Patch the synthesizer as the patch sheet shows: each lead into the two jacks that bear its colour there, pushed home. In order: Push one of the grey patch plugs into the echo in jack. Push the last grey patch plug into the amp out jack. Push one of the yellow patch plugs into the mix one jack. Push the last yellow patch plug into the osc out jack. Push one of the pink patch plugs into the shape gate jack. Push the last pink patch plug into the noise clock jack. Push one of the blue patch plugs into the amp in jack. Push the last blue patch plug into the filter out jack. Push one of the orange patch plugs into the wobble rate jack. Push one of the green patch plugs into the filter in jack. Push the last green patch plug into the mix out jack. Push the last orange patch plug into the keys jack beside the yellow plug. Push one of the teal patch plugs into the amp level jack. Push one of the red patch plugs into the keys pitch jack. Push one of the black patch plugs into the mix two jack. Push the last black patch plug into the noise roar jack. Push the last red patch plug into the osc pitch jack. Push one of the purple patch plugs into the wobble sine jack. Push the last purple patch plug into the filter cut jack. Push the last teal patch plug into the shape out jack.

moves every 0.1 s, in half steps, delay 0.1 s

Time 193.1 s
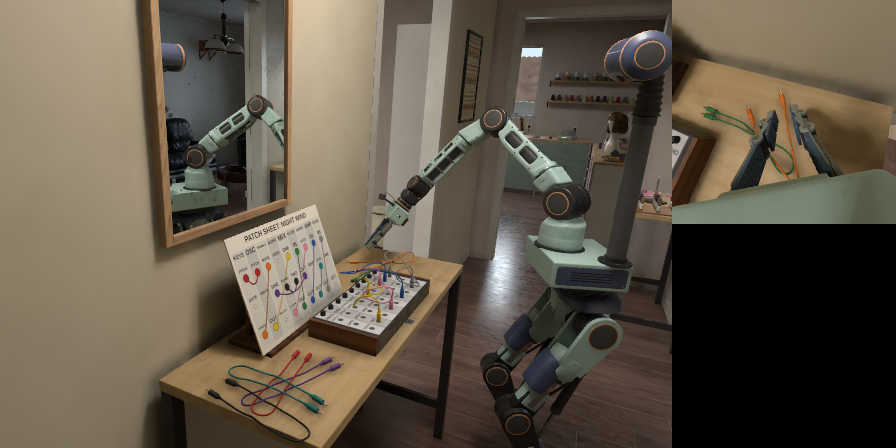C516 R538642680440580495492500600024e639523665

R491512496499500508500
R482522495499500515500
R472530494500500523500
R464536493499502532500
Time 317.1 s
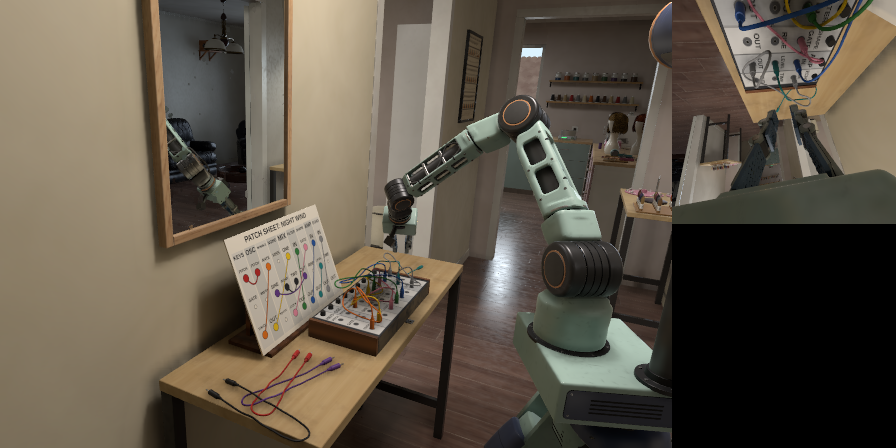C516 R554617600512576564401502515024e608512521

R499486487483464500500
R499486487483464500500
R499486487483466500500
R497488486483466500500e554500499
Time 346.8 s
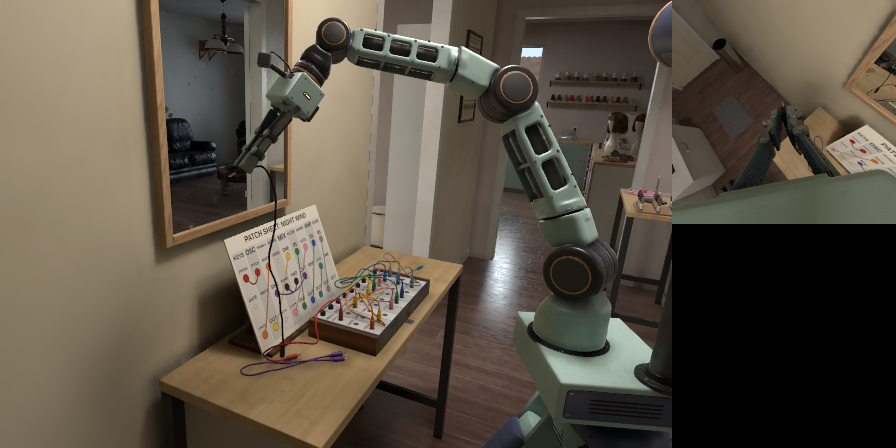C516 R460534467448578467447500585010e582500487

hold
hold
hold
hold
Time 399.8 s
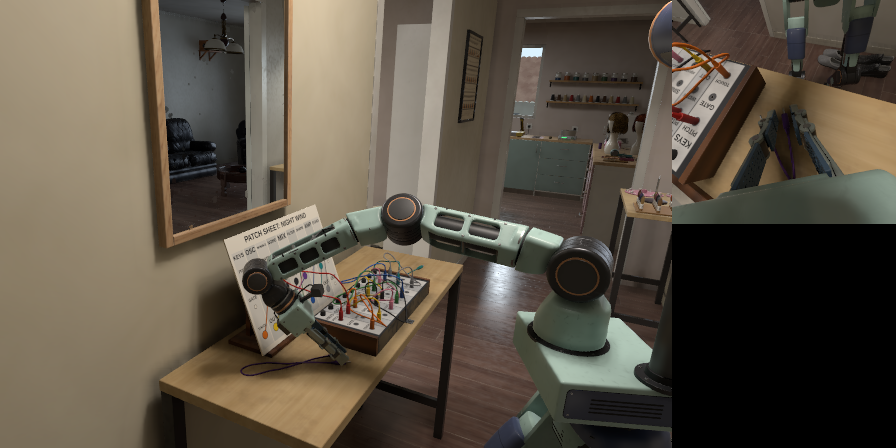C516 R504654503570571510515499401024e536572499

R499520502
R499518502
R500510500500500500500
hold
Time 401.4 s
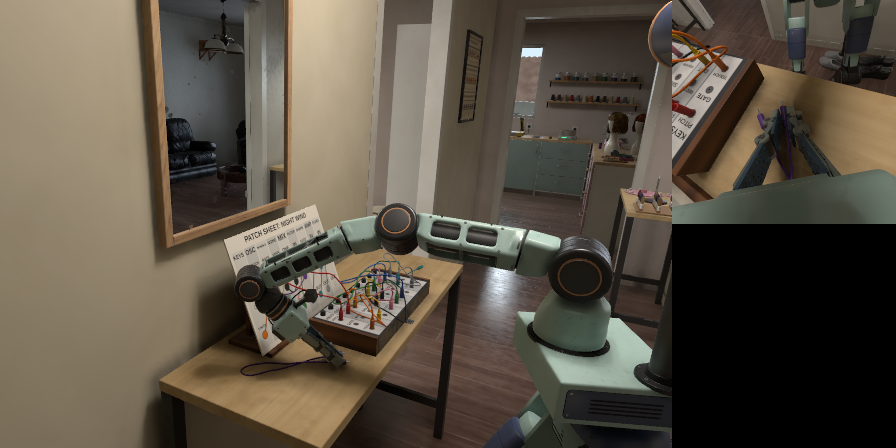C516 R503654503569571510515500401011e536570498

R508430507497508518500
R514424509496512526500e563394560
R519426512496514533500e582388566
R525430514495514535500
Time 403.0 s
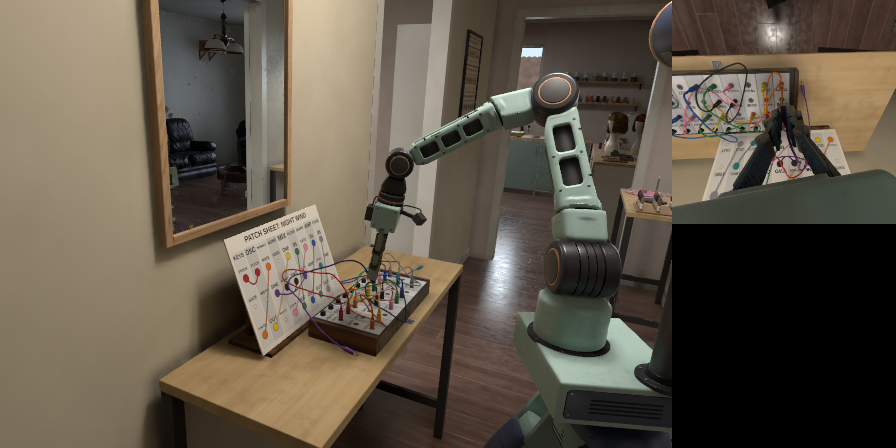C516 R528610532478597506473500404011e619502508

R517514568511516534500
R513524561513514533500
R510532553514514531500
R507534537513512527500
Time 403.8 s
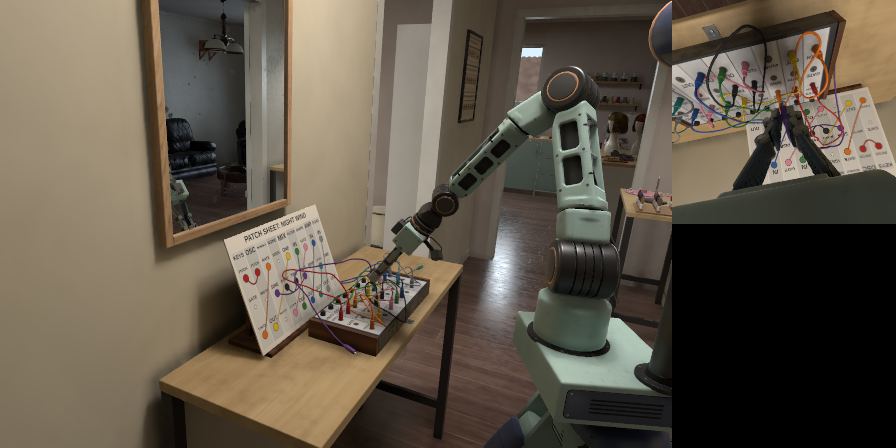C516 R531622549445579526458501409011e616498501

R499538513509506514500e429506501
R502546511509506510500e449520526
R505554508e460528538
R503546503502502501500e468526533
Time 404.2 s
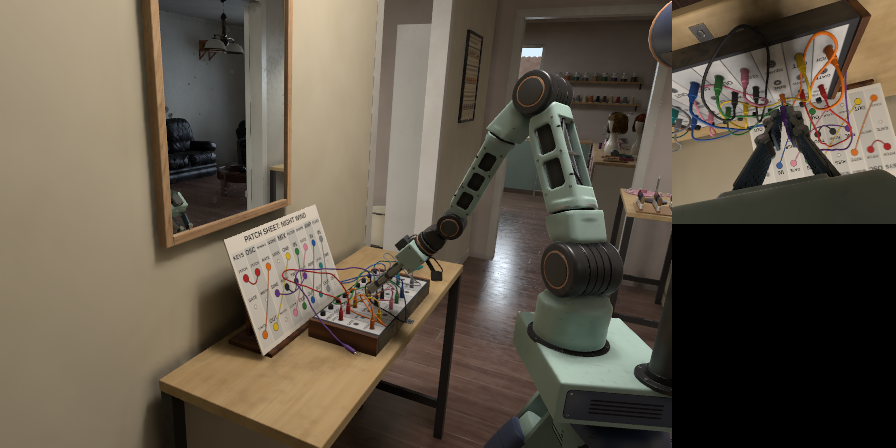C516 R531632551440573532455502411011e604502505

R502534501e478520524
R502520501
hold
hold
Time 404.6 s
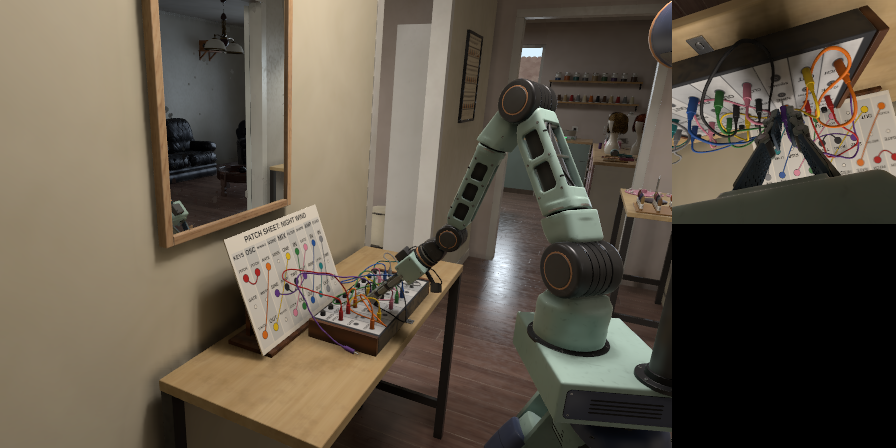C516 R531637551440573533454502411011e601504509

hold
hold
R499506497501500503500
R500512496504500506500
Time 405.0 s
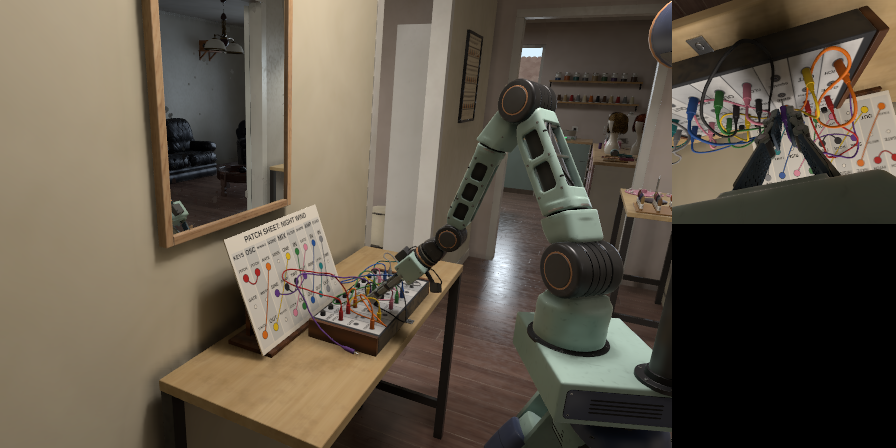C516 R531637551440573533454502411011e600505509

R501514498
R500514500501500503500
R500516500
R500516500
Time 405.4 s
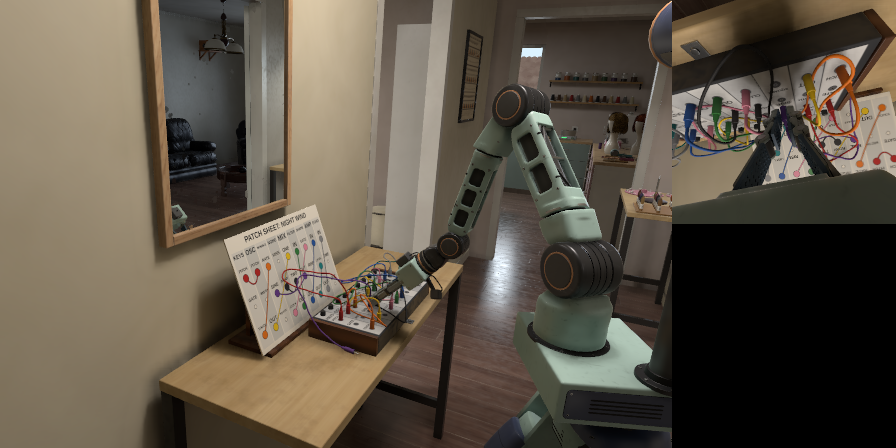C516 R531641551438571534454503411011e598508513

R500510500
hold
hold
hold
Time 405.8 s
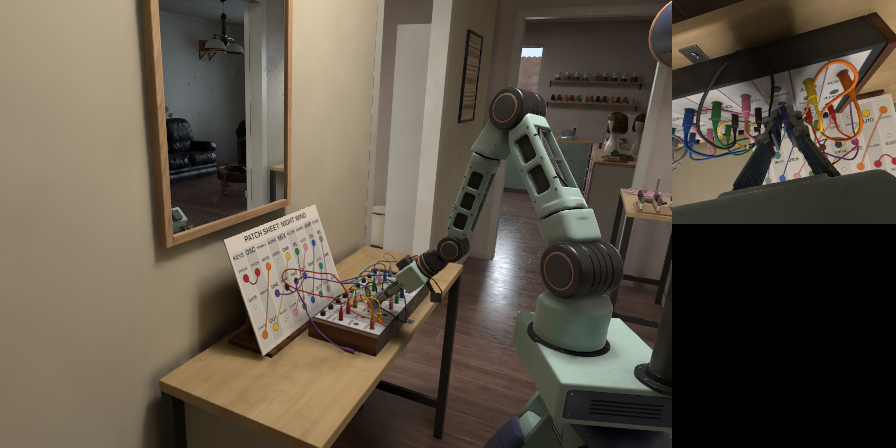C516 R531642551438571534454503411010e598508514

R501510498
R501518498
R501524498
R501526498
R501522498
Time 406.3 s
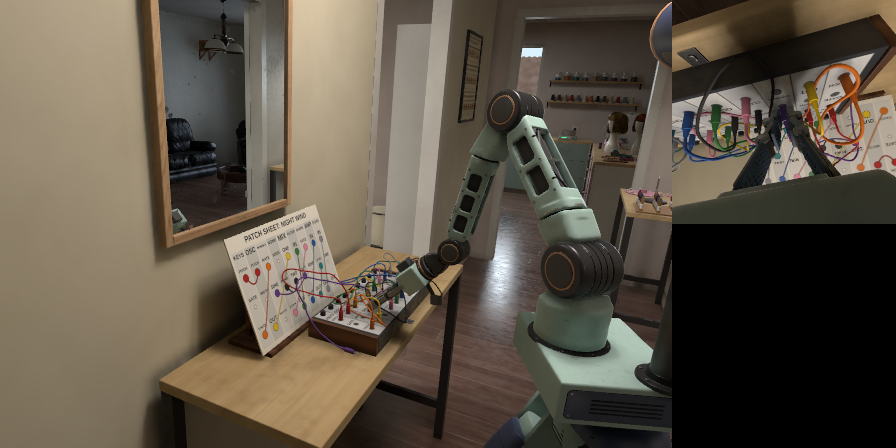C516 R531643551437569535454503411011e596511516

hold
hold
R500510500497500497500
R498500499498500499500
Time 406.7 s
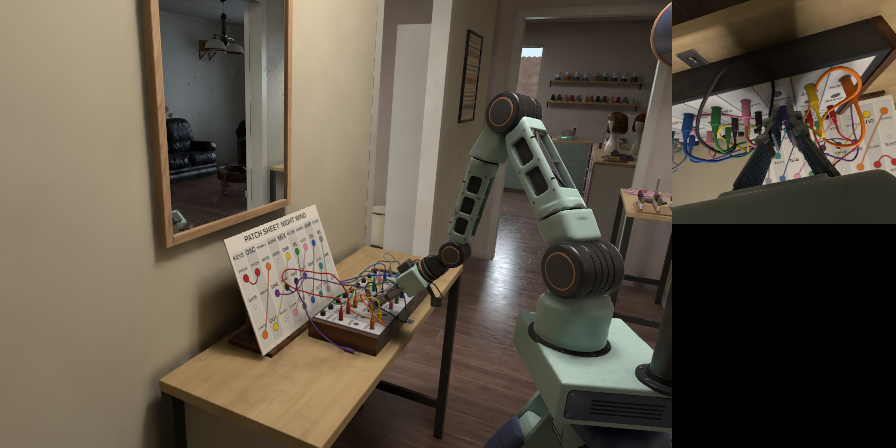C516 R531644551437569535454503411011e597511516

R498498499500500500500
hold
hold
R498498499500500500510
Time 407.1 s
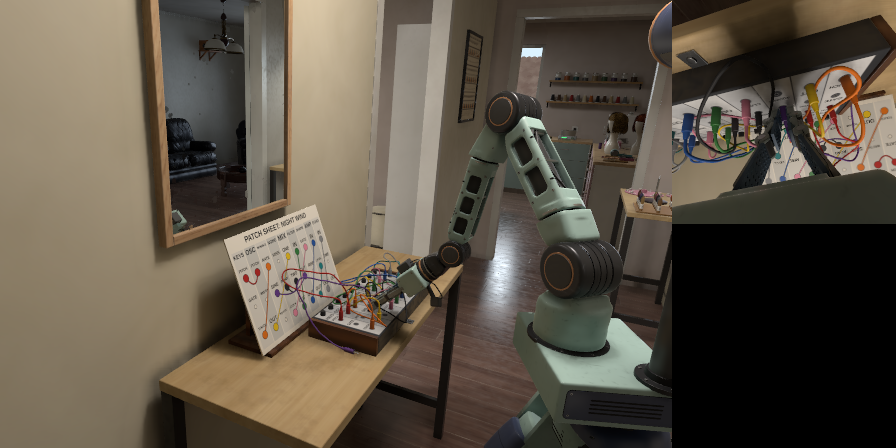C516 R531644551437569535454503411011e597510516

R498498499500500500508
hold
R502500501
hold
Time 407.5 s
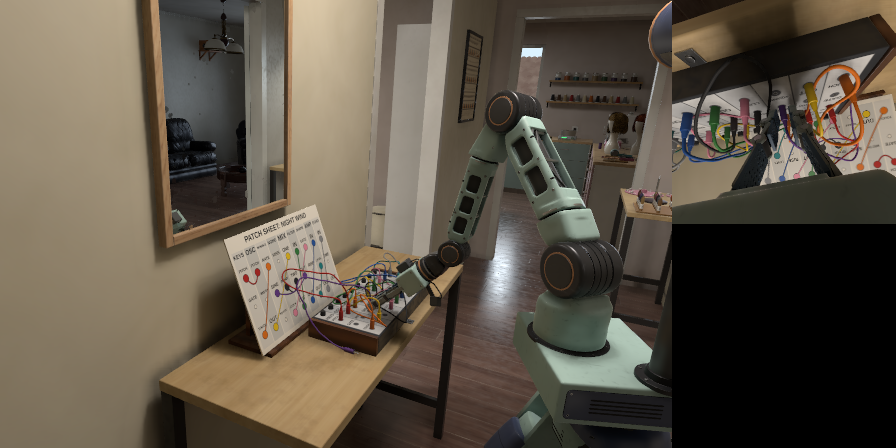C516 R531643551437569535454503411019e597510515

hold
hold
R505484498500500500505
R508464495
R516436491
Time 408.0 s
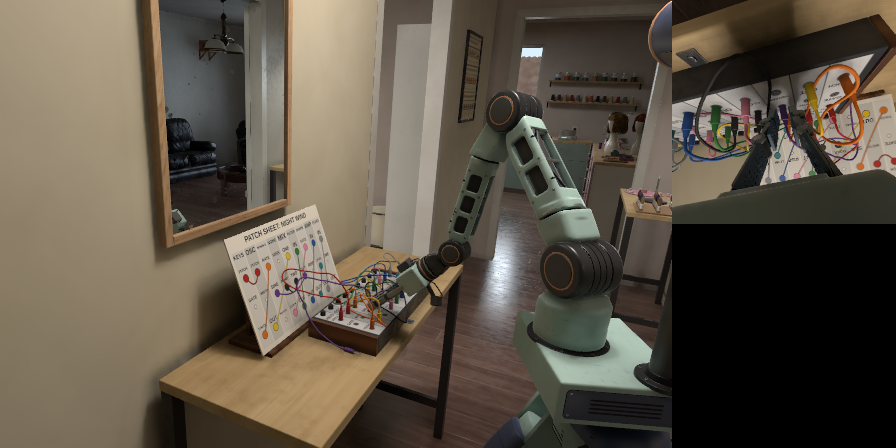C516 R532641550437569535454503411024e599507512

R518418486
R515410478497504497500
R505418465492508493500
R487436450486514486500
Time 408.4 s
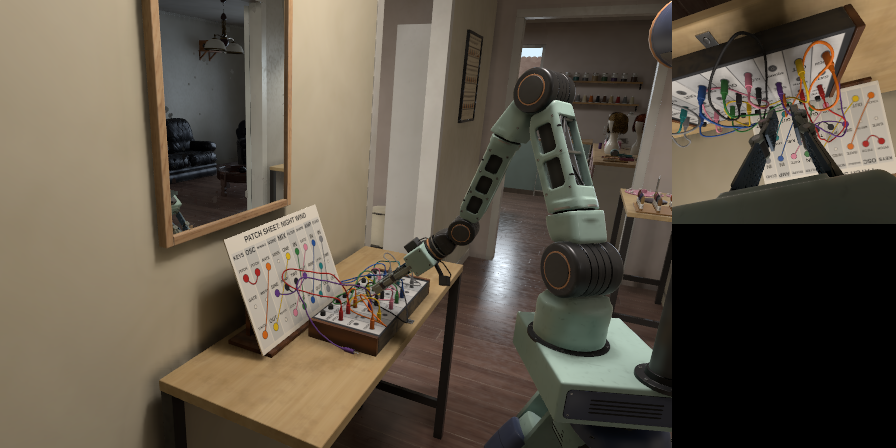C516 R535623546439571535452502412024e608494491

R476454439483518483500
R477476453488516487500
R481488471494510493500
R486498482495506496500
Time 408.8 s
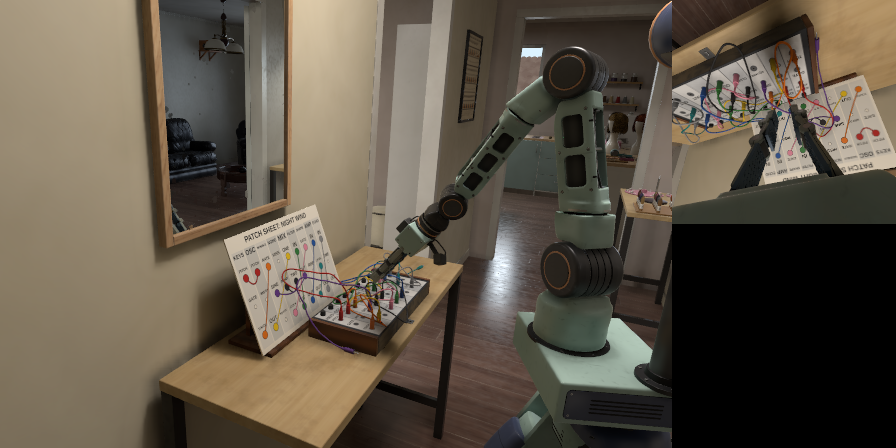C516 R532615536451580535442500418024e608490476

R486498482497504497500
R486498482497504497500
R486496482497506497500
R486494482497506497500
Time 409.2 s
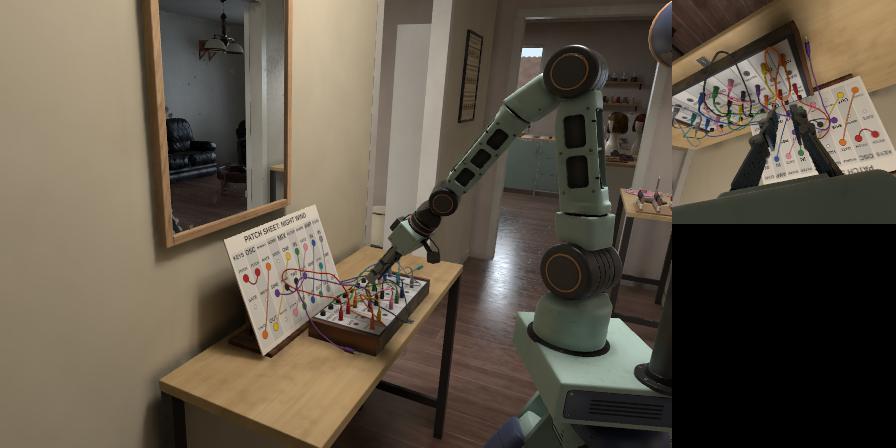C516 R529614532454582535439499421024e606490472

R486496480498506495500
R487498478496508494500
R470500467494512493500e473502481
R453504454492518493500
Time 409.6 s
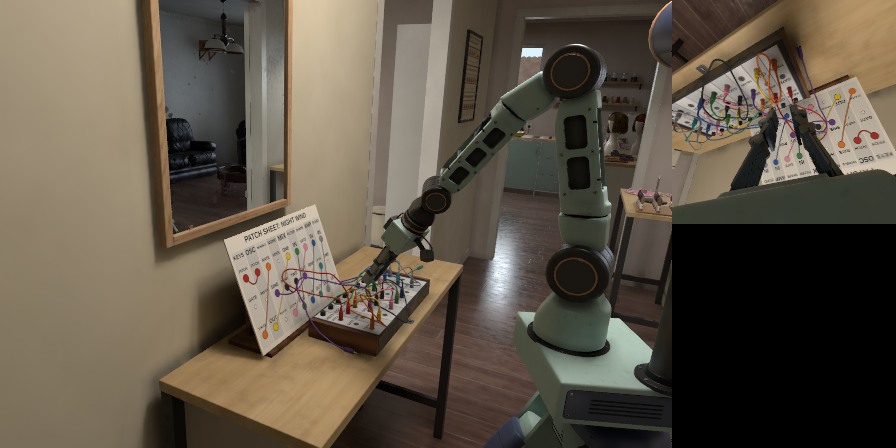C516 R526613527459585534435499424024e603490469

R438510444491522490500
R426522448489524489500
R415536454488528491500
R410550466486528491500
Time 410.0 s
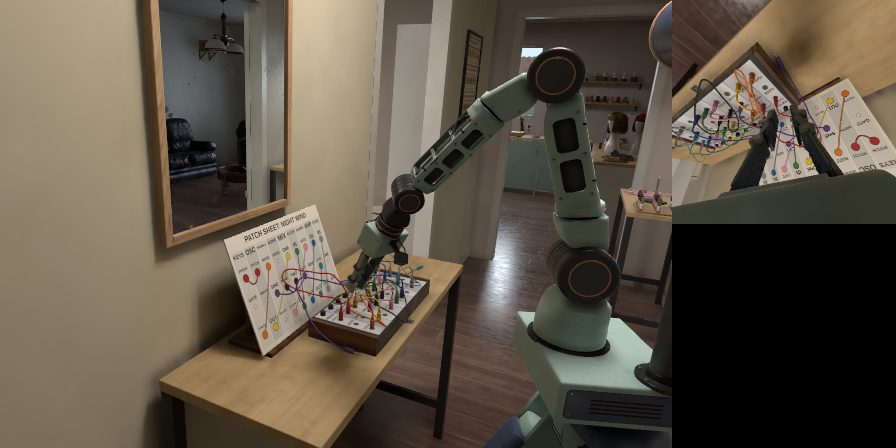C516 R512617517472590534423500437024e586494466

R412560477485528490500
R424568492484528492500
R435568501483524494500
R452554503486518497500
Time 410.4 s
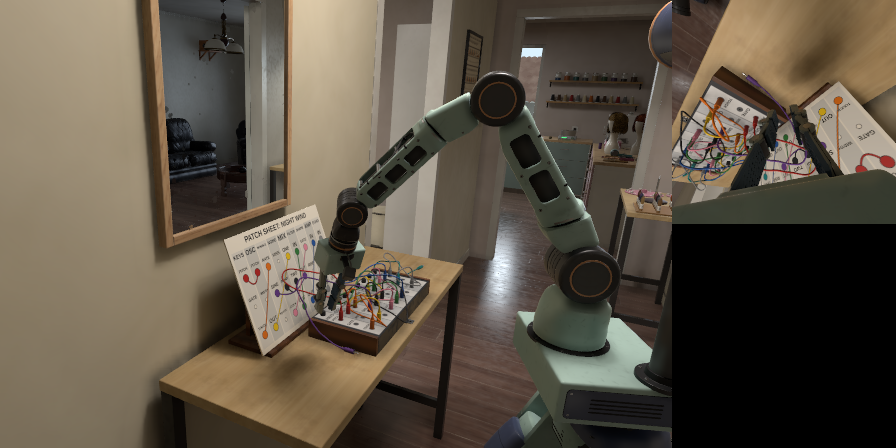C516 R494630512486595529411501455024e563507470

R473534504492512499500
R489514502
R497504501499500502500
R500500500
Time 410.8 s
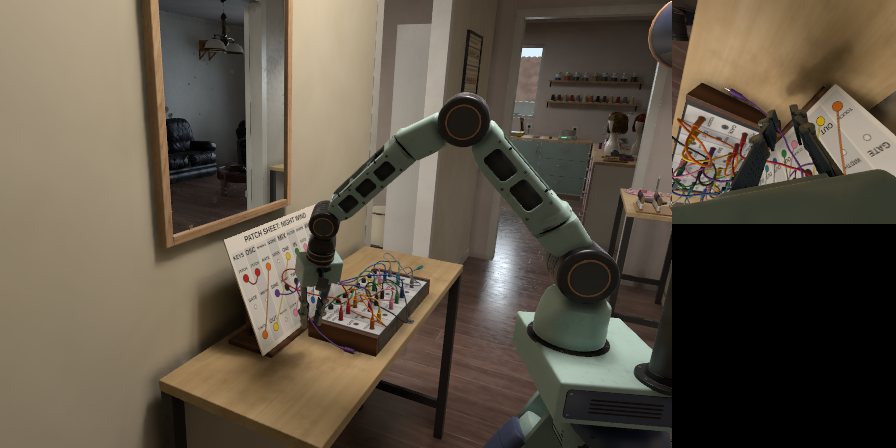C516 R488636513490596524407500462024e558512473

hold
R499500502500498500496
R502500507501494496500
R502502516503486493500
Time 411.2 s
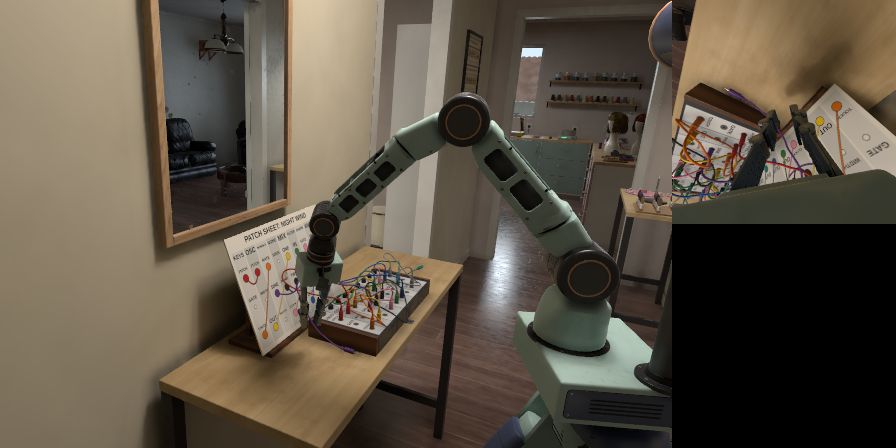C516 R489636513490597524408500461020e558512473

R501502524504478489500
R503502531506474485500
R503504531506472485500
R503504531508472486500
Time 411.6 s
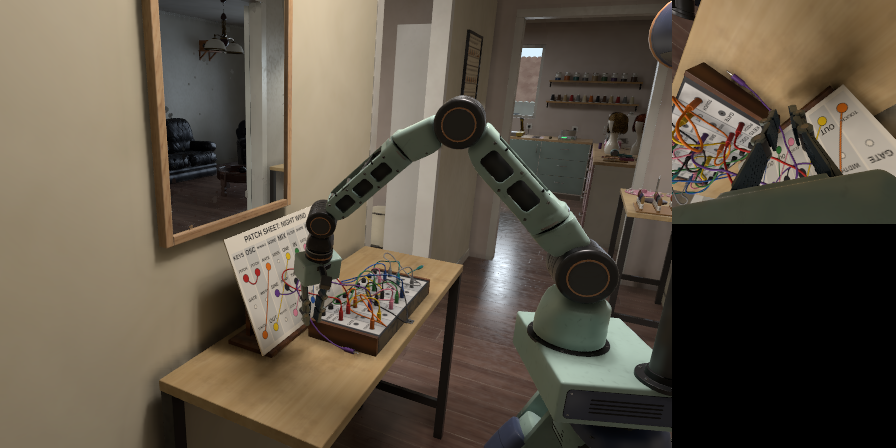C516 R489637519495596526416510446020e556514477

R503504531508472486500
R499504530508474486500
R496510528504482491500
R491514524502490494500
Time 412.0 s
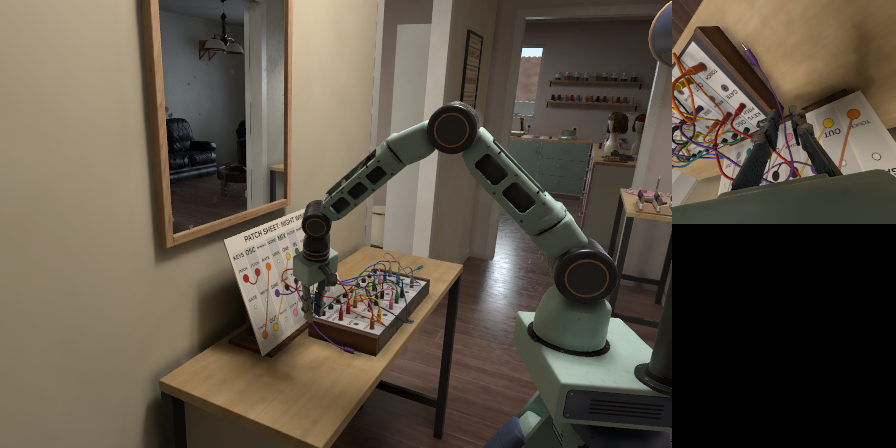C516 R489638525499595530430521431020e554517480

R489516524
R486518520
R487514517
R492510510
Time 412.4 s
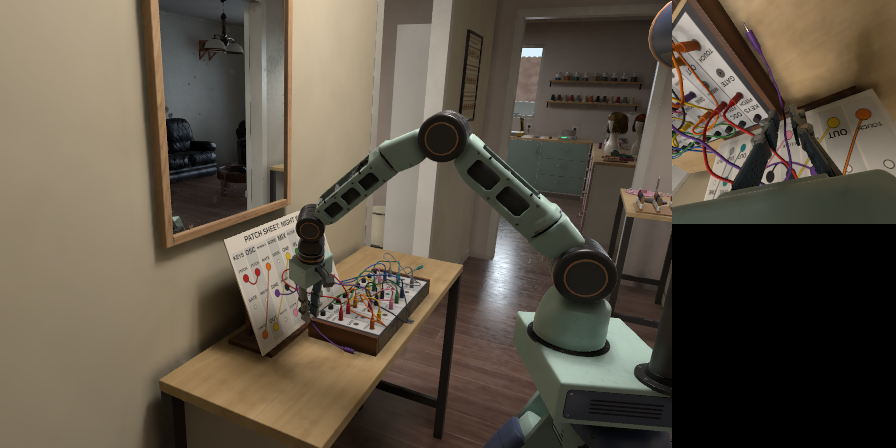C516 R487642530500595530433522430020e551522482

R496504505
hold
hold
R500500500500500500480
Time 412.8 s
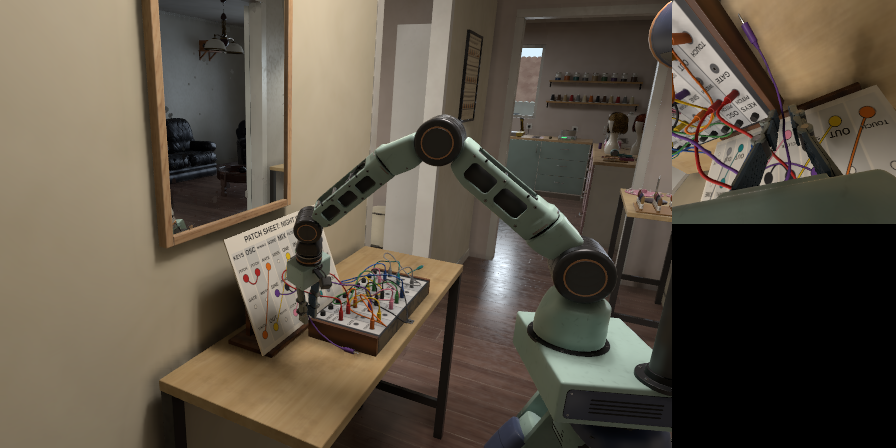C516 R486642531499595531432522430020e551522483

hold
hold
hold
hold
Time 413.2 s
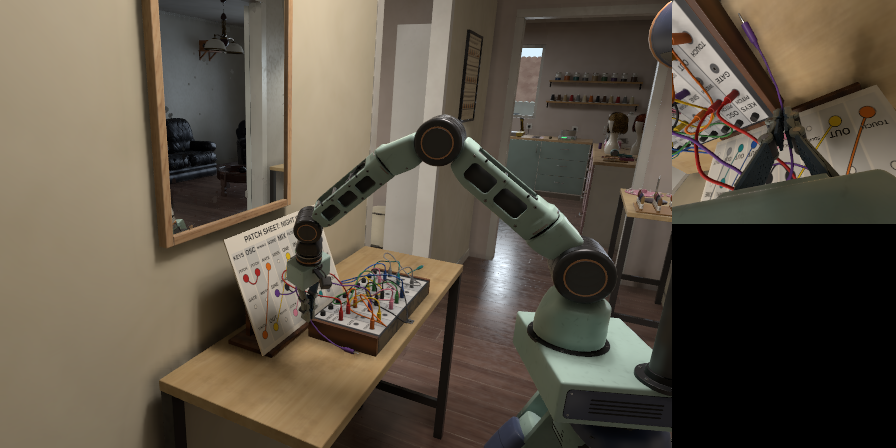C516 R486643531499595531432522430003e551522483

hold
hold
R501496498497502501500
R501490492493504502500
R501480485485510501500
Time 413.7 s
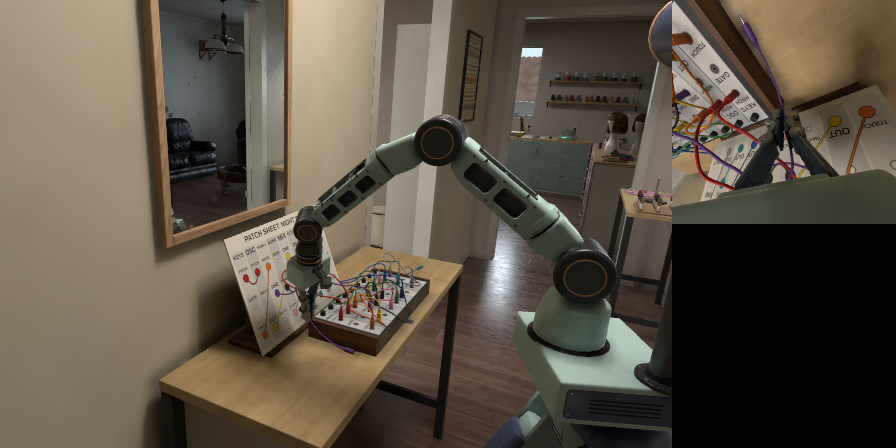C516 R486642531499596529432521430002e551522483

R502470479477518500500
R499460474472522500500
R501458470470522499500
R501460470470522499500
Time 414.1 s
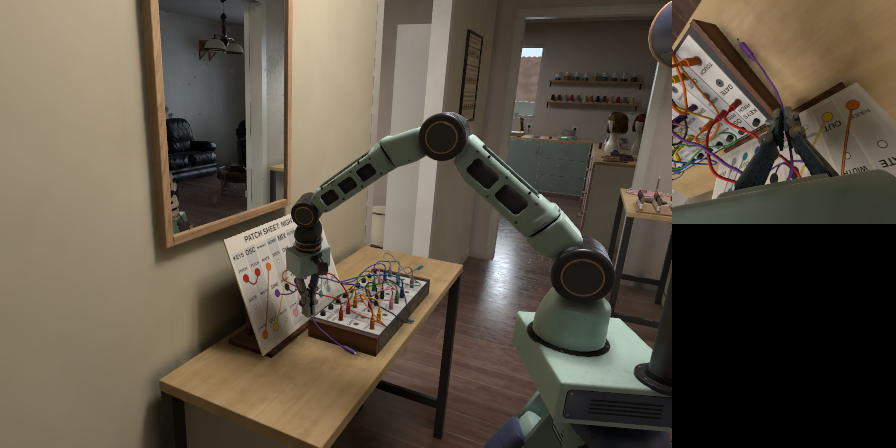C516 R486635526502599513423510437002e555520489

R500464472472526500500
R502470473474530501500
R504476474478532500500
R505480476482534497500
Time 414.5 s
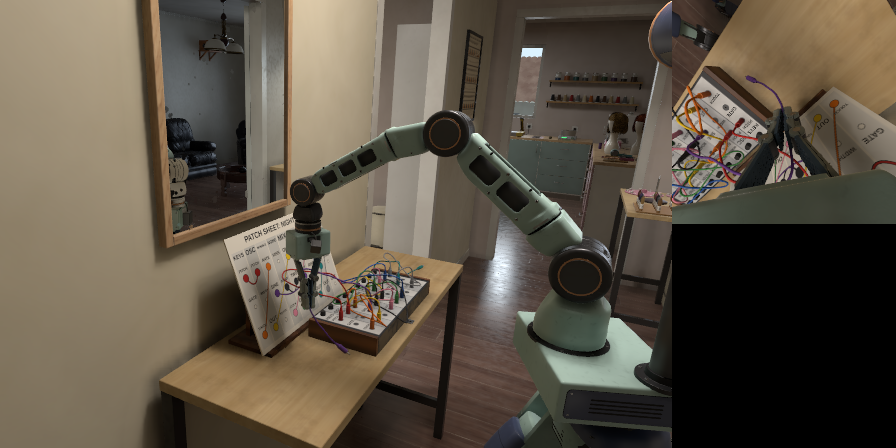C516 R486627520502600493411499454002e558520493

R502482477484534498500
R502484477484534498500
R505484476484534498500e515492510
R505484476485534499500
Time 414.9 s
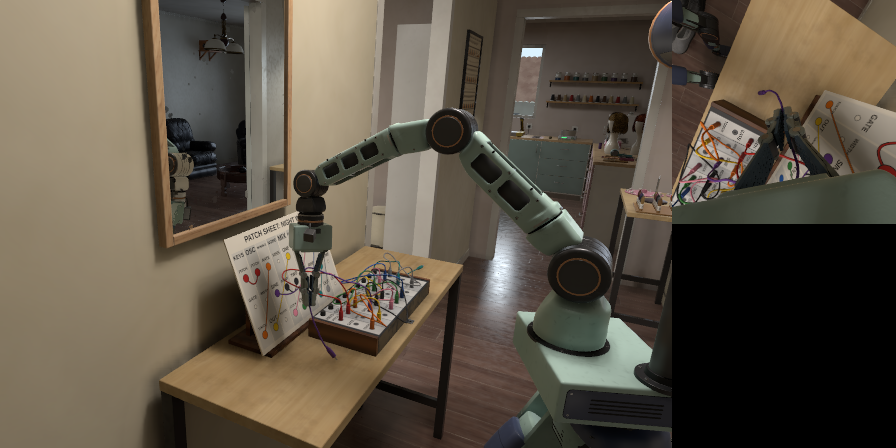C516 R487624514501598480403496478002e560518495

R503482475485536499500
R502484477484536498500
R502482477484536498500
R504484478484534498500
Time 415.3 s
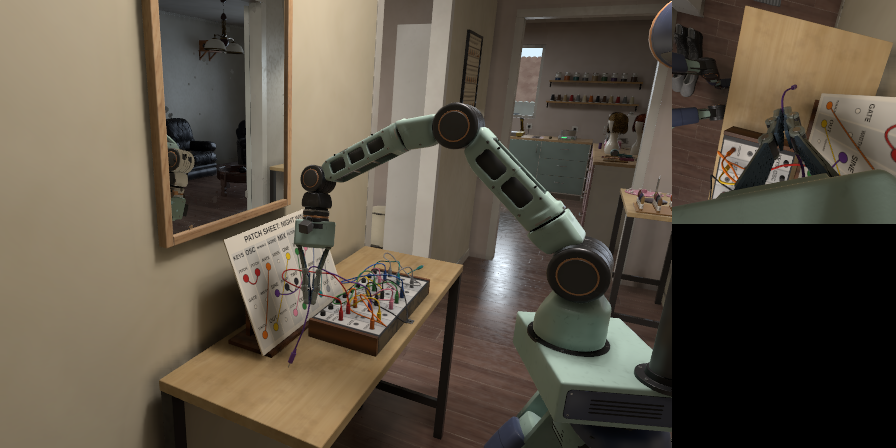C516 R488620509495595470400496506002e563515495

R504484478485532499500
R503488482487526499500
R501490487492518499500
R501494492494510498500
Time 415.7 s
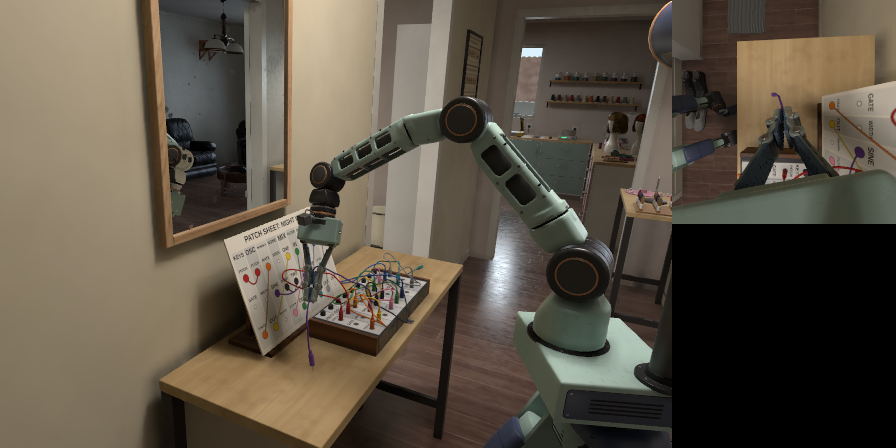C516 R489617505488592462404499527002e566513495

hold
R500500500
hold
hold
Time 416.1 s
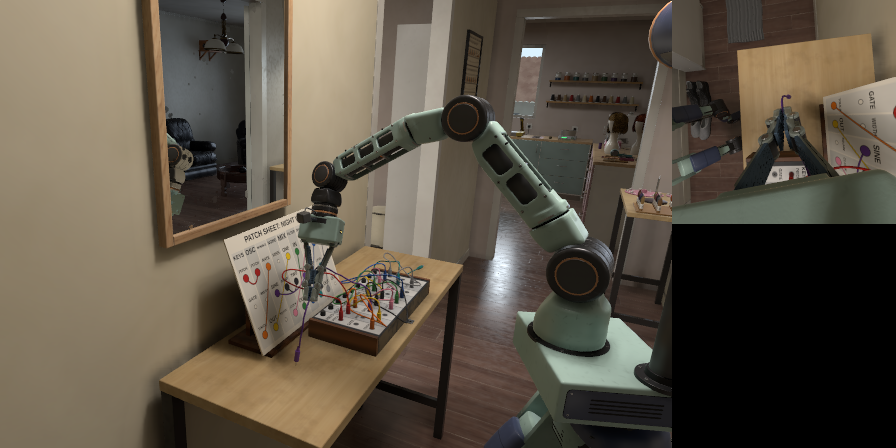C516 R488616504488591461405500530002e566513495

hold
hold
hold
hold
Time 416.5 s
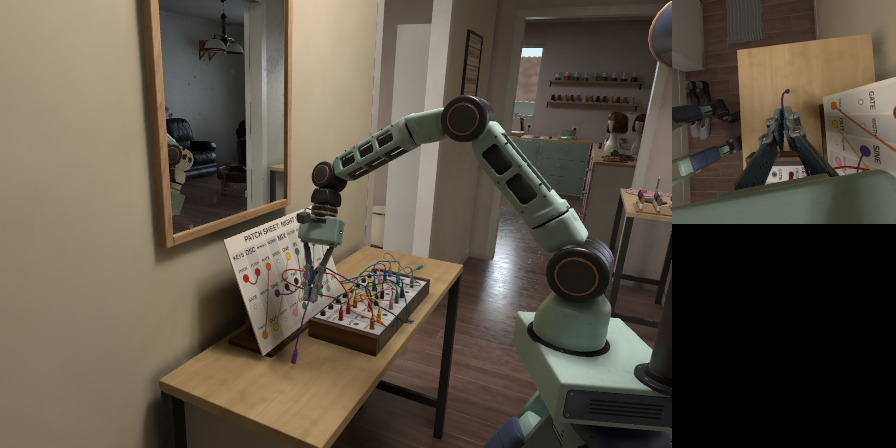C516 R488616504488591461405500530002e566513495

hold
hold
hold
hold
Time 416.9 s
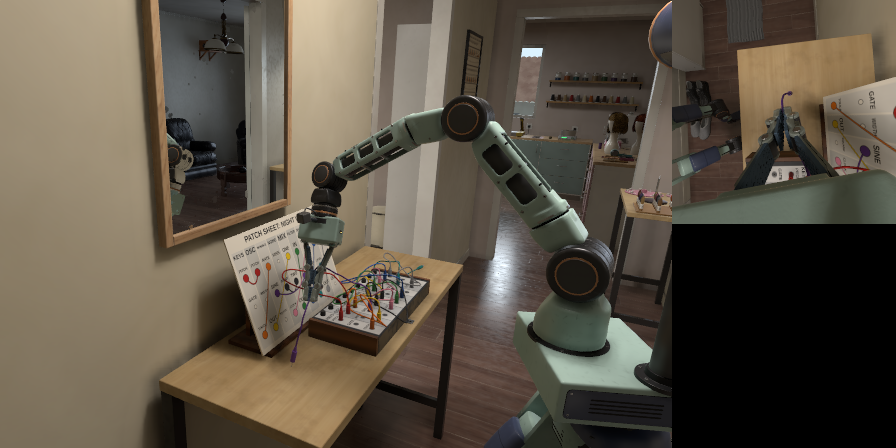C516 R488616504488591461405500530002e566513495

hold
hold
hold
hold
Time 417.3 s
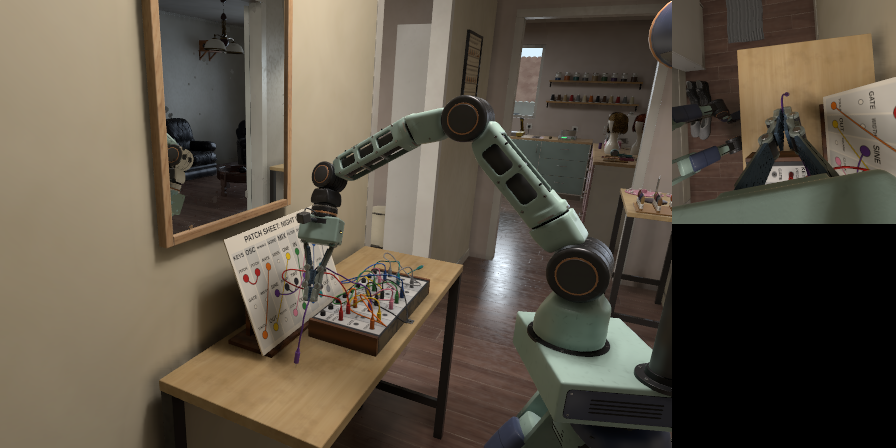C516 R488616504488591461405500530002e566513495

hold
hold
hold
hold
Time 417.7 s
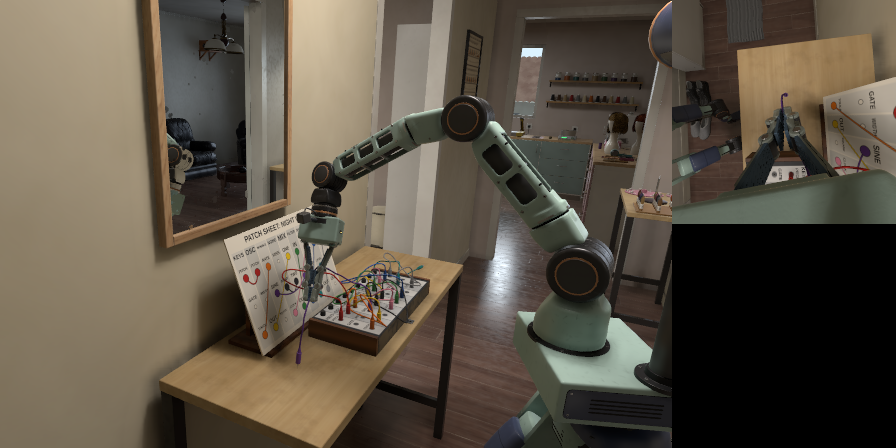C516 R488616504488591461405500530002e566513495

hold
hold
R500506489492502503500
R500516477485504507500
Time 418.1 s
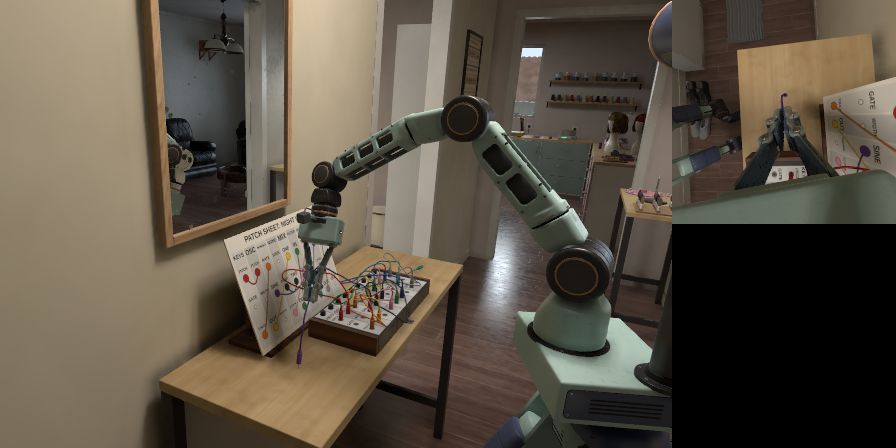C516 R488616504488591461405500530002e566513495

R500528468477506508500
R498534465477506508500
R501538481488504504500
R506540502503504499500
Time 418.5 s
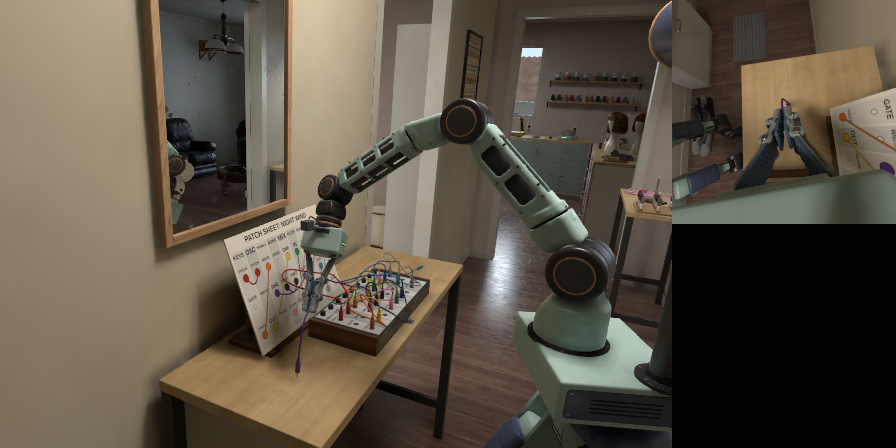C516 R488622497481584448406500534002e566516500

R512540526515502495500
R516540542524500492500
R519544550525500490500
R520550548525500490500
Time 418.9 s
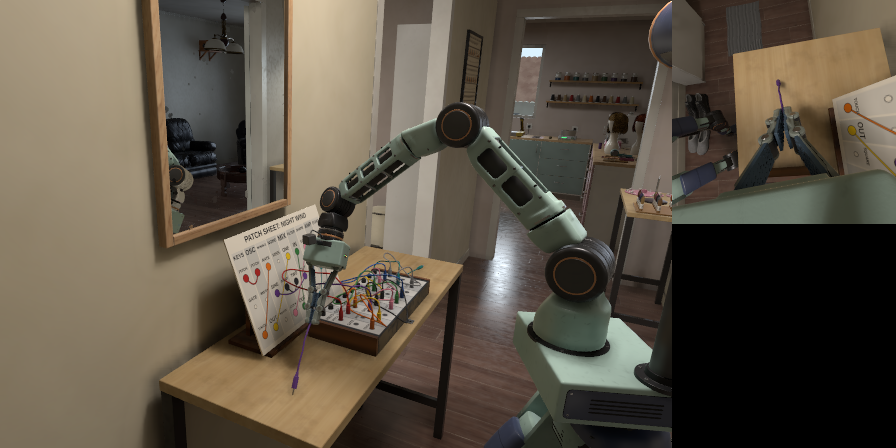C516 R491631504484590459406499534002e564517499

R516554542520500493500
R515558538517500494500
R511560532512500496500
R507558522
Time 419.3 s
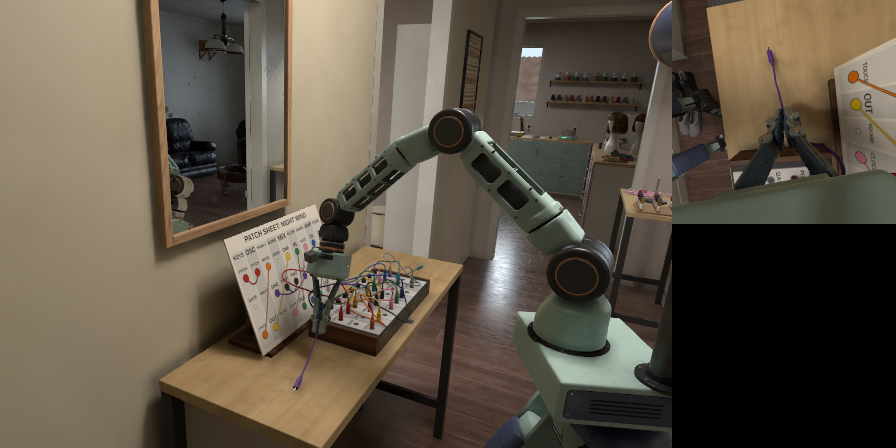C516 R494643513489595471406500534002e559521499

R505548515
R505534510
R502516505
hold
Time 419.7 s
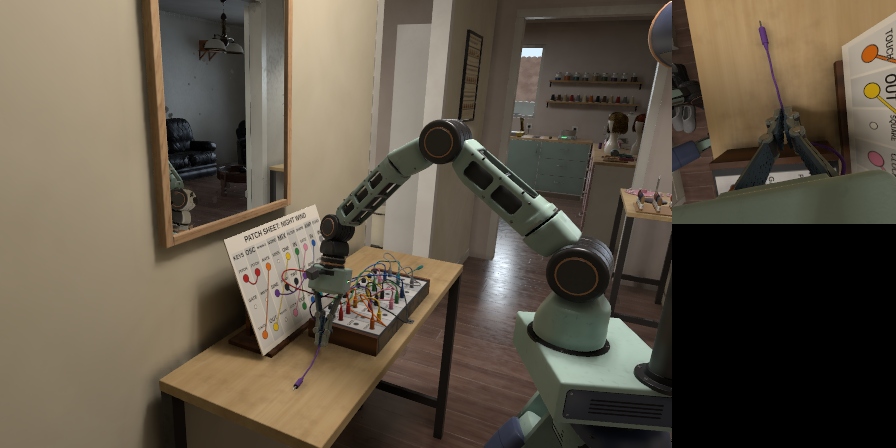C516 R496653516489596473406500535002e557525501

R500500500
hold
hold
hold
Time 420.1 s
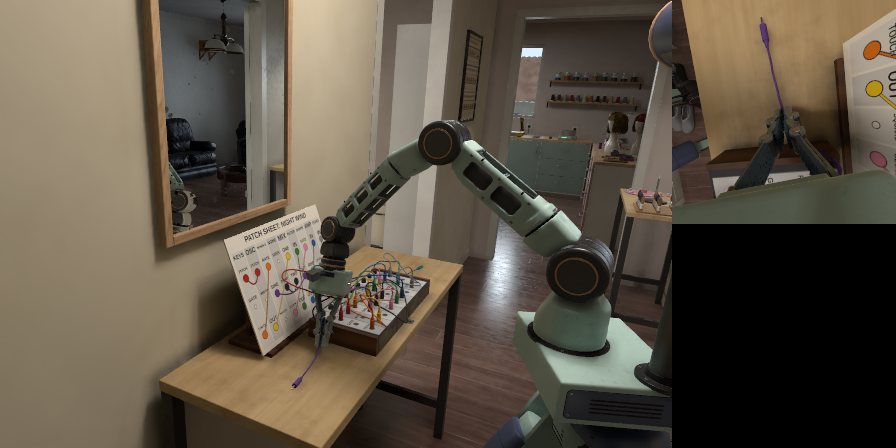C516 R495653516489596473406499535002e557526501

hold
R500500500500500500521
hold
hold
